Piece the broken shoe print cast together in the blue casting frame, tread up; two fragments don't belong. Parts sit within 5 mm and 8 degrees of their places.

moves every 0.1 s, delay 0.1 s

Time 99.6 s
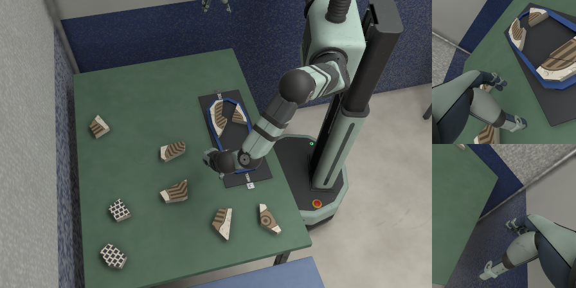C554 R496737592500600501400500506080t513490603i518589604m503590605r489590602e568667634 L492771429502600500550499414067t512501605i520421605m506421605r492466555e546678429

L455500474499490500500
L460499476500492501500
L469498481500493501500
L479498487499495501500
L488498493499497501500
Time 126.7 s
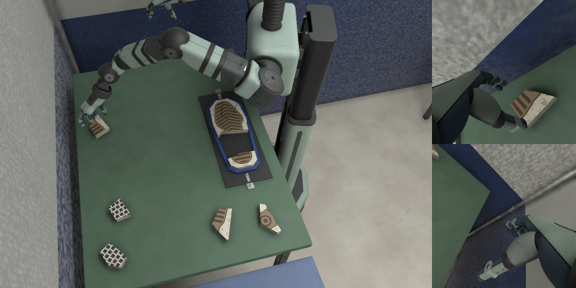C554 R442736581500600500400500505080t513490603i518589604m503590605r489590602e514667623 L387771483501600500580499560069t512501604i520420605m505420605r492466555e466688484

hold
hold
hold
L502507501
L502516502
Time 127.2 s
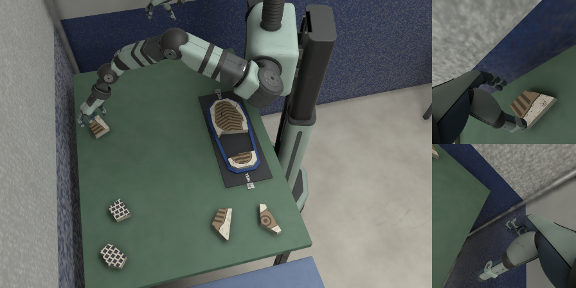C554 R442737581500600500400500505080t513490603i518589604m503590605r489590602e513667622 L386772483501600500580499560069t512501604i520420605m505420605r492466555e466688484

R500500499 L502523502500499500500
L501523502
L502520501
L502515500
L501507499
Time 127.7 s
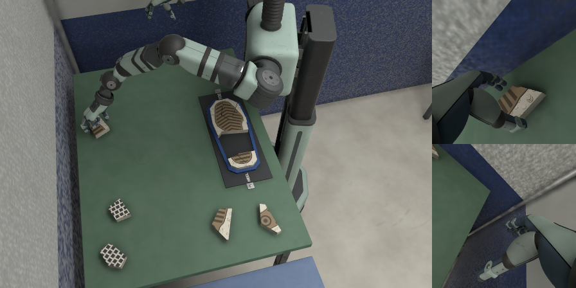C554 R441737581500600500400500505080t513490603i518589604m503590605r489590602e513667622 L386783484501600500580499560069t512501604i520420605m505420605r492466555e464695485

hold
hold
hold
L502499499
Lt500498500i500502500m500502500
Lt500494500i500505500m500505500
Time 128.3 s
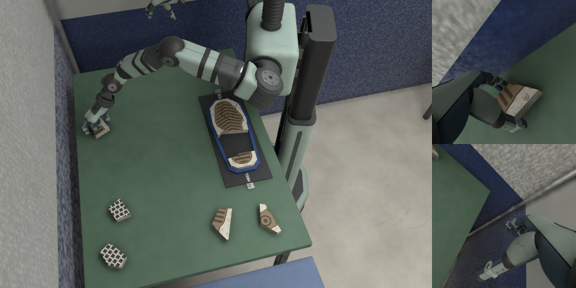C554 R442737581500600500400500505080t513490603i518589604m503590605r489590602e513667622 L386785484501600500580499560068t512501604i520420605m505420605r492466555e463697485

Lm500505500
Lt500494500i500505500m500505500
Lt500495500i500505500m500505500
Lt500495500i500505500m500505500
Lt500495500i500505500m500505500
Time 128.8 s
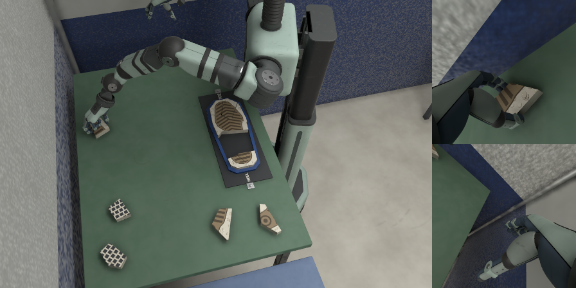C554 R442737581500600500400500505080t513490603i518589604m503590605r489590602e513667622 L386784484501600500580499560053t512493604i520428605m505428605r492466555e463697485

Lt500499500i500501500m500501500
Lt500492500i500503500m500503500r500500499
Lt501484499i499506500m500506499r500500497
L501498499t501479498i499509500m500509499
L501490499i499509499m500509498r500500498
L502481499i500510499m500511498r500500498
L507472497501502500500t501481497r500500498
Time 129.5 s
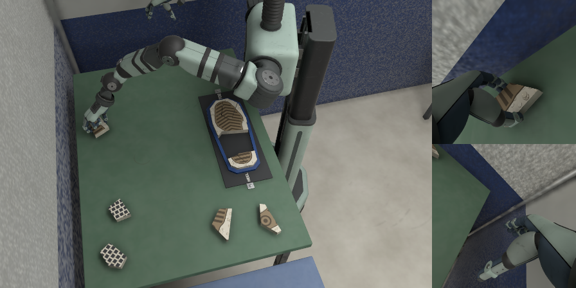C554 R441737581500600500400500505080t513490603i518589604m503590605r489590602e513667622 L386782484501600500580499560050t513491605i520430605m505429605r492466552e464696485

L516469495501504500500r500500498
L530476490500508500500
L544489486500511500500r500500498
L552497484501513500500
L554499484501514499500
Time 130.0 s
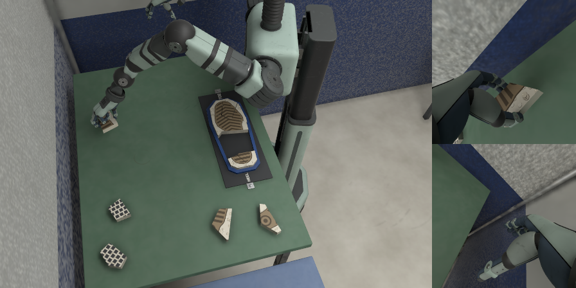C554 R442737581500600500400500505080t513490603i518589604m503590605r489590602e513667622 L401772479501600500587500549050t513491605i520430605m506429605r492466549e471677479

L553499484501514499500r500499499
L553500484500514499500
L553500484500514500500
L551500484500513500500r500499499
L546500486500512499500
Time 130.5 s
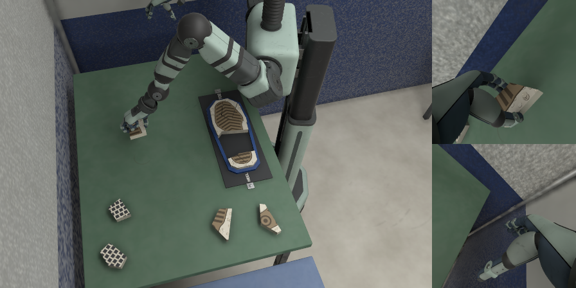C554 R442737581500600500400500505080t513490603i518589604m503590605r489590602e513667622 L428772471501600500597499525050t513491605i520430605m506429605r492465548e482662466

L539500487500510499500
L528501490500507500500
L518503494500504500500
L509502497
L503500499500501499500
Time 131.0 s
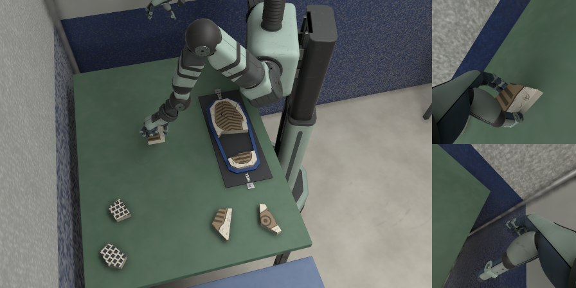C554 R442737580500600501400500505080t513490603i518589604m503590605r489590602e513667622 L444773466501600500599499511050t513491605i520430605m506429605r492465547e488658455

L501499500
hold
hold
B494500500
B484500500
L503498500500500501500 B471499500
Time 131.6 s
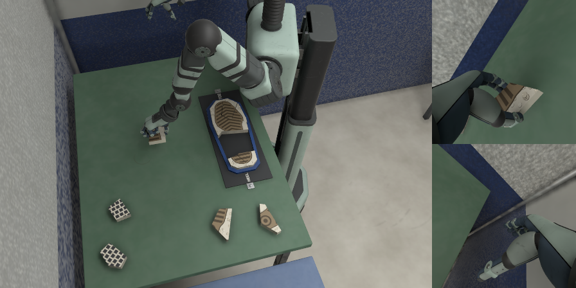C554 R442737580500600501400500505080t513490603i518589604m503590605r489590602e514667622 L444773466502600500599498510050t513491605i520430605m506429605r492465547e488658455

B460499500
B451499500
B443499499
L500500499 B438498499
B435498500
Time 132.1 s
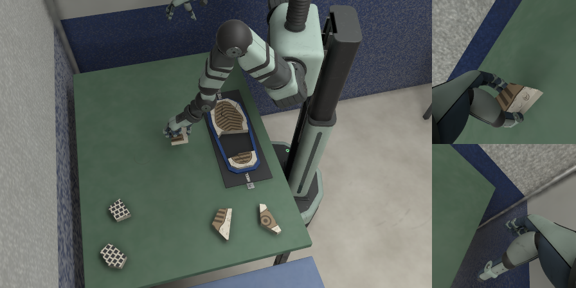C554 R465737580500600500400500505080t513490603i518589604m503590605r489590602e536667622 L467772465501600499599499510050t513491605i520430605m506429605r492465547e511658454

B433499500
B434499499
B436499499
B442499500
B450499500
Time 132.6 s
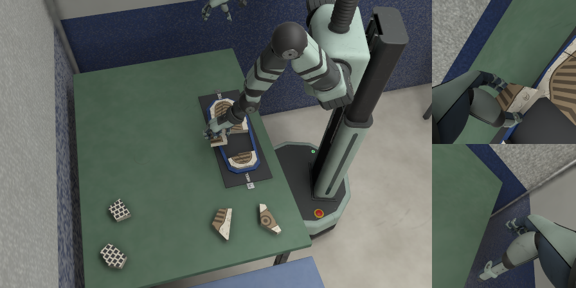C554 R500737579500600501400500506080t513490603i518589604m503590605r489590602e571667620 L502773464501600499599499510050t513491605i520430605m506429605r492465547e545659453

B458499500
B469499500
B480499500
hold
Lt502480497i499510499r499499499
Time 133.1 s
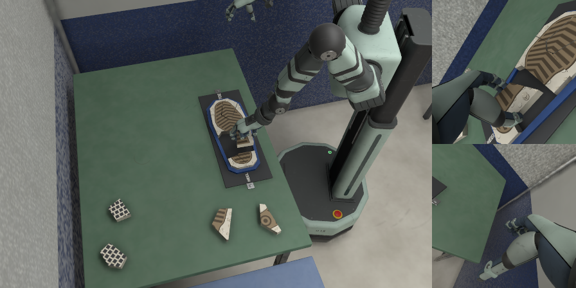C554 R520737578500600501400500506080t513490603i518589604m503590605r489590602e591667619 L522772463501600500599499510050t513491605i520430605m506429605r492465547e565659452

hold
hold
hold
hold
R502499500 L505504497
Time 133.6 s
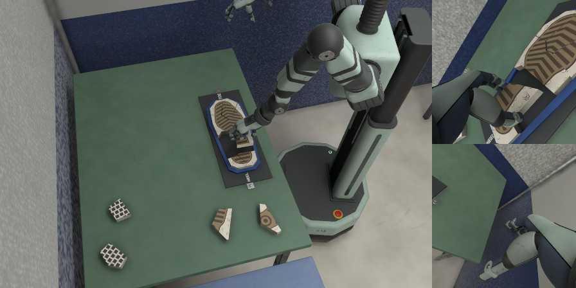C554 R519737578500600501400500506080t513490603i518589604m503590605r489590602e591667620 L522773463502600499599498510050t513491605i520430605m505429605r491464546e565659452

L505510495
L503511495
L501509498
L502508500499500500500
L502507500
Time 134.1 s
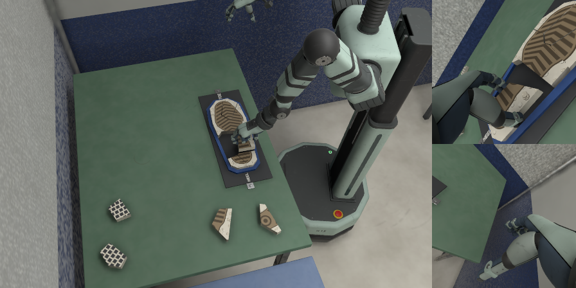C554 R519737578500600501400500506080t513490603i518589604m503590605r489590602e591667620 L523777462502600500599498510050t513491605i520430605m505429605r491464546e562662450

R502499500 L502508500
L501509499
L502507498
L503504498
L504504498
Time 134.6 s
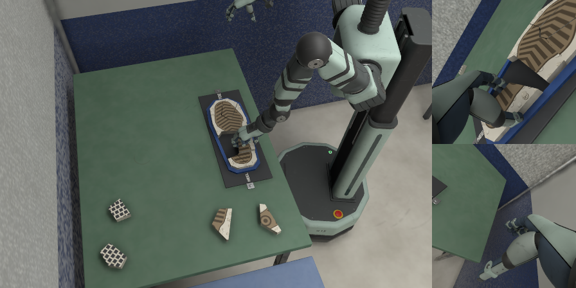C554 R520737578500600500400500506080t513490603i518589604m503590605r489590602e591667620 L523781462502600499600498510049t513491604i520430605m506429605r491464546e558665451

L504504498500500499500
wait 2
Lt500481497
hold
L503501498
L503497498
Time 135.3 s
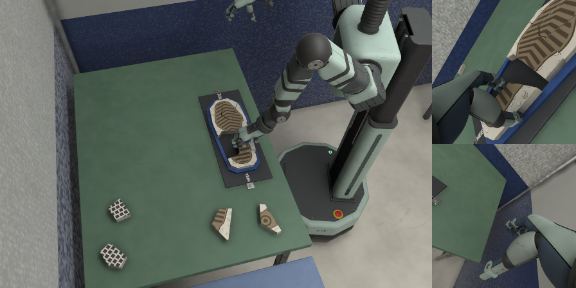C554 R520737578500600500400500506080t513490603i518589604m503590605r489590602e591667620 L524781462502600499600498510049t514491604i520429605m506429605r491464546e558665451

L503491499
L502487499
L502487500
L501492500
hold
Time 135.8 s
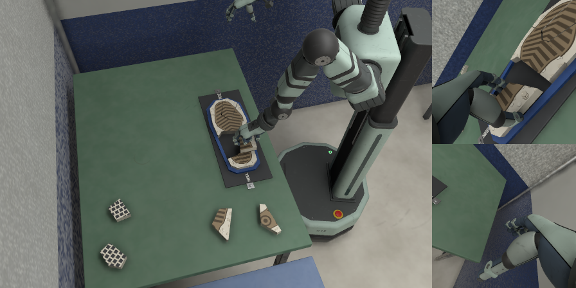C554 R520737578500600501400500506080t513490603i518589604m503590605r489590602e591667620 L525777461502600499599498510050t513491604i520430605m506429605r491464546e562662451

hold
hold
hold
Lt499481497
L502498500
L501498500
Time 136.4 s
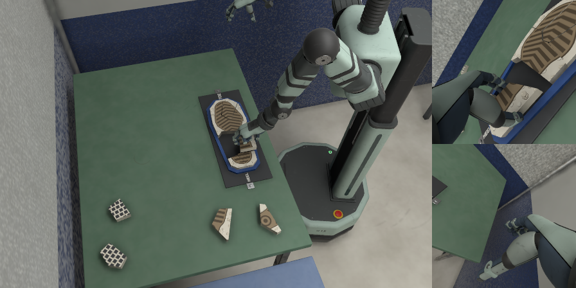C554 R520737578500600501400500506080t513490603i518589604m503590605r489590602e591667620 L524777461503600499599498510050t513491604i520430605m506429605r491464546e562661451

hold
hold
hold
L499499501500499502500
L498500502500499503500t502481498
L498500502500499503500
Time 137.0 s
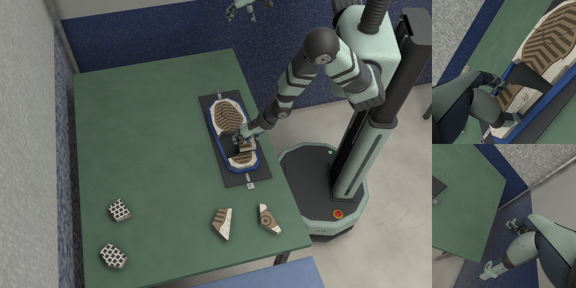C554 R520737578500600501400500506080t513490603i518589604m503590605r489590602e591667620 L524777462501600499599499511050t512491604i520430605m506429605r491464546e562661452

L497500501
L499500500500499501500
hold
hold
L501499500
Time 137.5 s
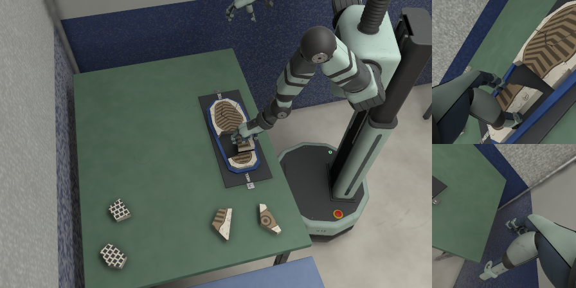C554 R520737578500600501400500506080t513490603i518589604m503590605r489590602e591667620 L523777462498600499599502512050t512492604i520430605m505429605r491464546e561662453

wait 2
L501499500500501500500
L501500499
L501502499500500499500
L501505499
L501507500
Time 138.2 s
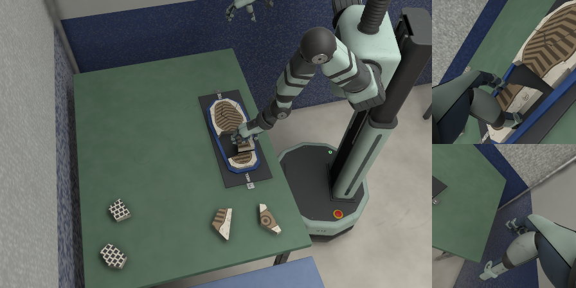C554 R520737578500600501400500506080t513490603i518589604m503590605r489590602e591667620 L523778462499600499599501511050t512492604i520430605m505429605r491464546e561662453

L501508500
L502508499
L503506498
L504504498
L503502498
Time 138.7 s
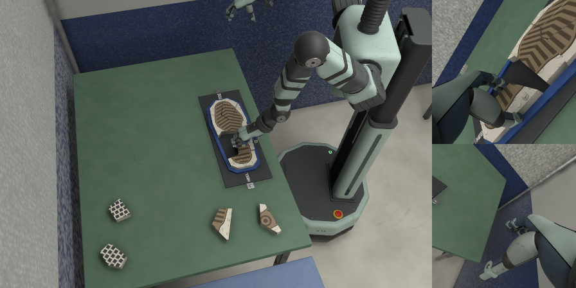C554 R520737578500600500400500506080t513490603i518589604m503590605r489590602e591667620 L523782462500600499599501511050t512492604i520430605m506429605r491464546e557666453

L503501499
hold
L503500500
hold
Lt503480497
Lt502485499i499507500m499508499
Lt500495500i500502500m500503500
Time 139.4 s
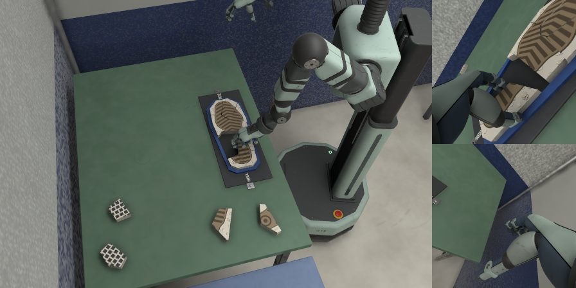C554 R520737578500600501400500506080t513490603i518589604m503590605r489590602e591667620 L523782462499600499599501511050t512491604i520430605m506429605r491464546e557667453

Lt500501500i500500499m501500500
Li500500499m501500500
Lt500501500i500500501m499500500
Lt500501500i500500501m499500500
Lt500503500i500498500m500498500
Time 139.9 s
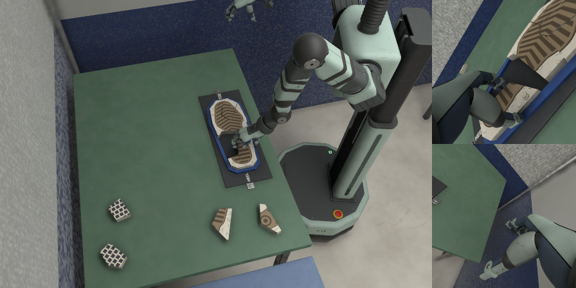C554 R520737578500600501400500506080t513490603i518589604m503590605r489590602e591667620 L523783462499600499599501511054t513493605i520427605m506426605r491464546e557667453

Lt500507500i500494500m500494500r500501502
Li499493500m500493500r501502505
Li499497500m500496500r501502506
L501498499m500501500r500501505
L501491500i500501500r500501504
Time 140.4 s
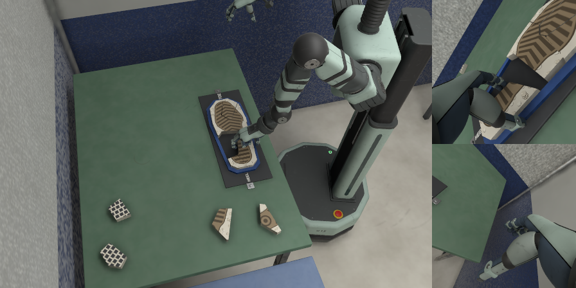C554 R520737578500600501400500506080t513490603i518589604m503590605r489590602e591667620 L524783462500600499599501511067t512499605i520420605m505419606r492466551e557667453

L501482498r500500503
L502474490500499500500
L505472479500497499500
L508481464500495499500
L511492452500493500500
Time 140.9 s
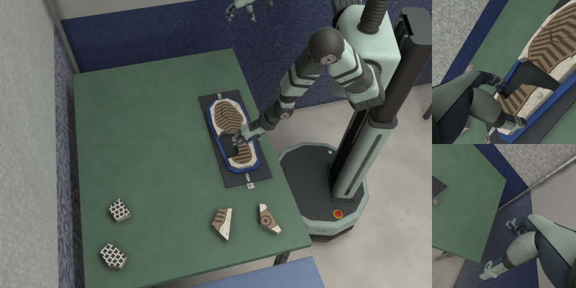C554 R520737578500600500400500506080t513490603i518589604m503590605r489590602e591667620 L524773458500600498599500513066t512500605i520421605m505422606r492466555e567659448

L512499446501493500500
L511501446500493499500
L512501447500493499500e525505468
L513500447500492500500e517501485
L513500447499492500500e506498499
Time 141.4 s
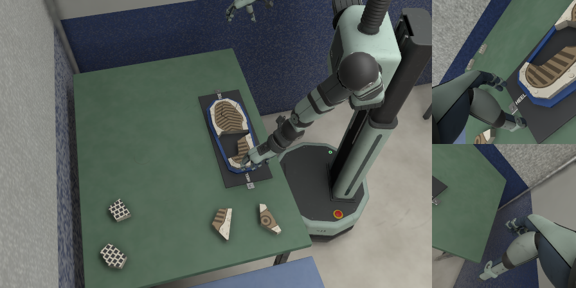C554 R520737578500600501400500506080t513490603i518589604m503590605r489590602e591667620 L530771431501600500597499526066t512500605i520421605m505422606r492466555e582660426

L512499447499493500500e497498505
L512499446499493500500e491501506
L512499448499493500500e486504505
L511499453500493500500e484507503
L510499460500494500500e484508500
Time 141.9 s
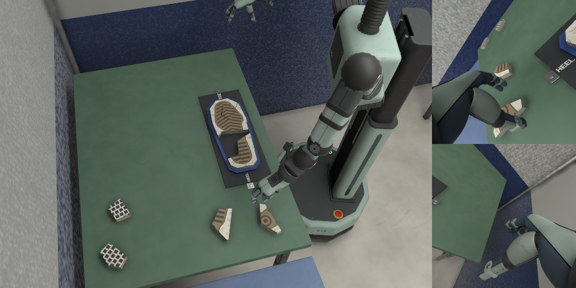C554 R520737578500600501400500506080t513490603i518589604m503590605r489590602e591668620 L536771403501600500592499539066t512500605i520421605m505422606r492466555e581660426

L508499471500496500500e490507497
L505499481499497500500e497505495
L503500491e500503497
hold
hold
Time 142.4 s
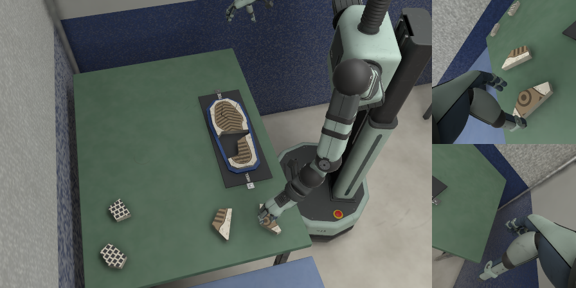C554 R520737578500600501400500506080t513490603i518589604m503590605r489590602e591667620 L539771389501600500589499545066t512500605i520421605m505422606r492466555e577663425

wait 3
L501499501
hold
hold
L498506503t500497500i500503500m500503500
L495514504501499500500t500495500i500504500m500505500
L495520504i500504500
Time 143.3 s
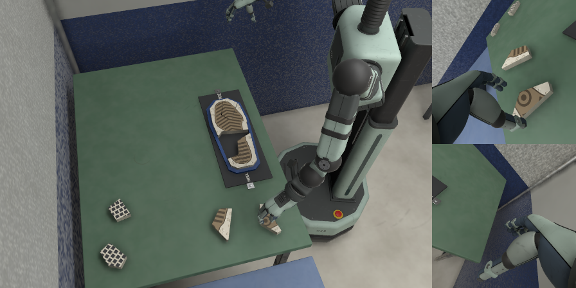C554 R520737578500600501400500506080t513490603i518589604m503590605r489590602e591667620 L539772389501600499589499545065t512499605i520422605m505422606r492466555e577663425

L496522503t500497500i500501500m500502500
L499520502t500491500i500505500m500504499r500500498
L501515501t500499500i501500500m500501500r500501500
L501507500i500501500r500500501
Li500499500r500500501
